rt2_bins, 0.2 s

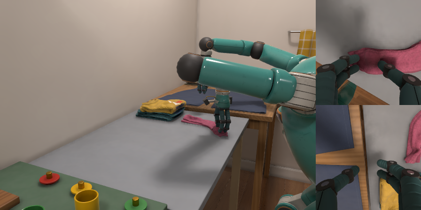R 575 -183 128, 1 0 -100, -10 100 0, 34, tips 0 -27 145, 12 25 147, -12 25 147. L 390 58 28, 0 1 -100, 66 -75 -1, 36, tips 0 27 146, 12 -26 147, -12 -26 146. Base. Camera 16 1133 425, 52 -81 -26, -84 -54 -1

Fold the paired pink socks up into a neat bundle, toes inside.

0 128 128 128 128 128 128 185 128 128 128 128 128 128 128 128 128 127 129 127 128 128 128 182 128 128 128 128 128 128 128 128 128 128 128 128
